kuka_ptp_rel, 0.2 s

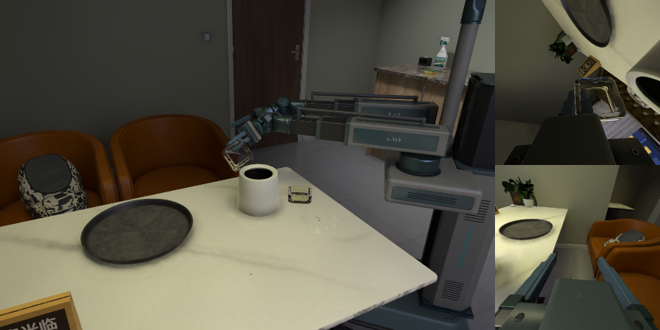R joints -7 64 107 61 -39 -67, 784 58 184, 70 65 -30, 68 -74 0, 80. L joints -1 83 83 -84 -78 -39, 671 393 233, 22 97 -10, -62 6 -78, 10. Torso joints 527. Camera 232 1427 666, 32 -85 -41, -94 -34 -1

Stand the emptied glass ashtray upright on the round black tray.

L: PTP_REL {A1 2.09, A2 7.5, A3 7.5, A4 0.63, A5 5.76, A6 6.71}
L: GRIP(0.0)
